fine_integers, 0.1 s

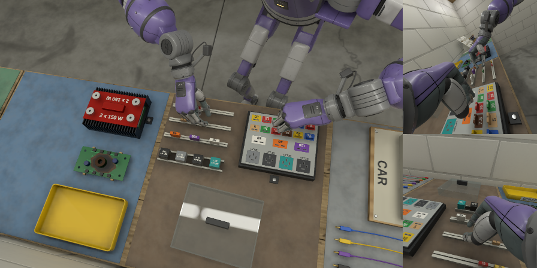R 524 9 57, -7 48 -87, 97 24 6, 6, tips 15 31 124, 15 62 126, 7 43 73, -10 40 66. L 446 202 86, 15 -32 -94, -61 72 -34, 0, tips 21 -44 81, 17 -48 125, 6 -43 74, -10 -40 66. Base. Camera 800 256 827, -27 -28 -92, -54 84 -9
52447,877,5677,-16656,-21672,-4989,606,1469,3150,12433,1544,6241,12587,667,4271,7290,-982,4024,6565,44633,20161,8641,-10288,28837,-5539,0,2124,-4398,8052,1728,-4799,12457,603,-4347,7442,-983,-4022,6627,0,0,0

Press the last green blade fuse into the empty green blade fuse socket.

52965,-283,3270,-16651,-21674,-4938,562,1467,3074,12411,1544,6140,12586,570,4324,7432,-988,4084,6513,45290,20039,8515,-10293,28840,-5534,0,2121,-4408,8058,1731,-4861,12473,573,-4342,7385,-982,-4022,6618,-18,-5,-1
